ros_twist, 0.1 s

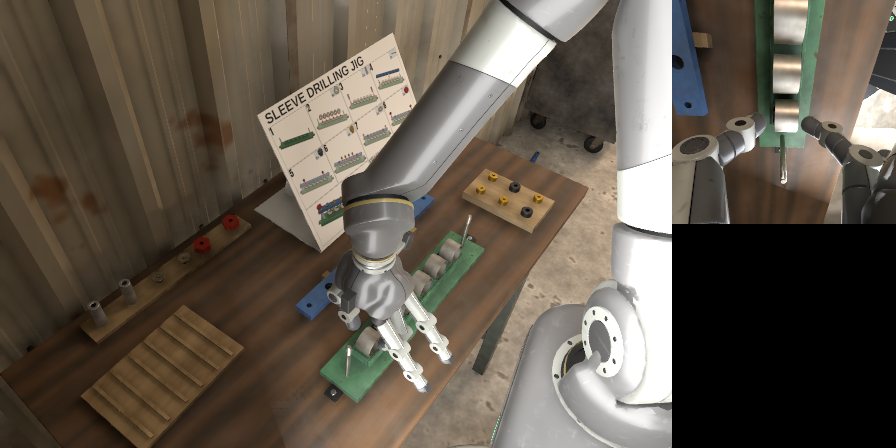R 383 -41 78, -3 0 -100, -98 20 3, 40, tips 0 -33 176, 30 124 157, 0 30 178, -30 121 161. Base. Camera 217 410 816, 32 -62 -72, -88 -47 2

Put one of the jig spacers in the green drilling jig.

twist: {linear: {x: 0.136, y: 0.027, z: 0.096}, angular: {x: 0.02, y: -0.02, z: -0.37}}
gripper: {position: 0.040}
thumb: {thumb_x: 0.000, thumb_y: 0.000, thumb_z: 0.000}
index: {index_x: 0.000, index_y: 0.000, index_z: 0.000}
middle: {middle_x: 0.000, middle_y: 0.000, middle_z: 0.000}
ring: {ring_x: 0.000, ring_y: -0.014, ring_z: 0.013}
cmd_vel: {linear: {x: 0.000, y: 0.000}, angular: {z: 0.00}}
